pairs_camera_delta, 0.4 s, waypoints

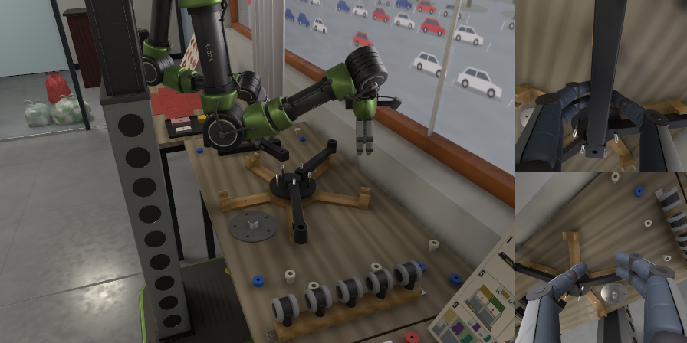R 279 -73 1001, 14 84 53, -20 55 -81, 40, tips 0 -29 145, 12 28 147, -12 28 146. L 25 -100 1379, -1 87 49, 81 -28 52, 21, tips 0 19 144, 12 -19 147, -12 -19 147. Base. Camera 740, -3 -86 -50

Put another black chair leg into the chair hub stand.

R: position x=+0 y=+0 z=+0 grip=-1 thumb thumb_x=+0 thumb_y=+0 thumb_z=+0 index index_x=+0 index_y=+1 index_z=+0 middle middle_x=+0 middle_y=+0 middle_z=+0 | L: position x=+1 y=+22 z=+9 rotation rx=+0.0 ry=-0.3 rz=+0.6 grip=-15 thumb thumb_x=+0 thumb_y=-32 thumb_z=-17 index index_x=+0 index_y=+31 index_z=-15 middle middle_x=+0 middle_y=+30 middle_z=-15 | base forward=+0 left=+0 turn_left=+0.0
